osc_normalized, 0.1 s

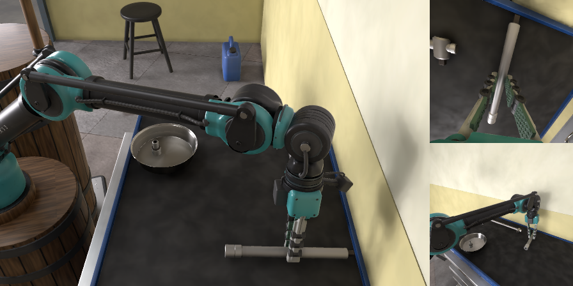R 777 600 992, 16 -6 -99, 94 -31 17, 19. Camera 1180 310 1673, -72 23 -66, 31 95 0

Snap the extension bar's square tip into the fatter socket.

[-0.077, 0.004, 0.061, -0.041, 0.015, 0.091, 1.00]
